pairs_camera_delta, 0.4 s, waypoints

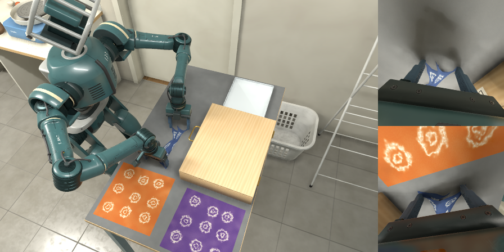R -143 151 1252, 10 51 86, -91 -30 29, 91. L -45 0 1361, 2 73 68, 98 11 -14, 73. Base. Camera 1091, -5 -61 -79

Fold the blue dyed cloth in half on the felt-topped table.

R: position x=-3 y=-12 z=-17 rotation rx=+0.7 ry=-0.8 rz=+1.8 grip=-1 | L: position x=-1 y=-12 z=-16 rotation rx=+0.0 ry=-0.2 rz=+0.4 grip=+1 | base forward=+0 left=+0 turn_left=+0.1
